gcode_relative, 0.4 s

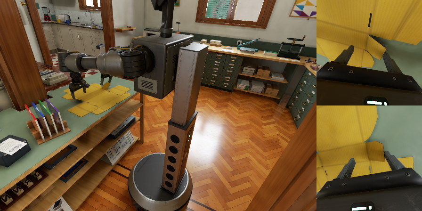R 692 -148 868, 30 13 -95, 3 -99 -12, 87. L 695 128 867, 29 -13 -95, 4 99 -12, 87. Base. Camera -362 817 1479, 40 -76 -52, -87 -49 5

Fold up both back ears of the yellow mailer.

T1 G91 G1 X-0.3 Y19.7 Z14.4 A8.1 B-0.1 C2.4 S65.7
T2 G91 G1 X-1.4 Y-20.6 Z14.6 A-8.2 B-0.2 C-2.5 S65.9
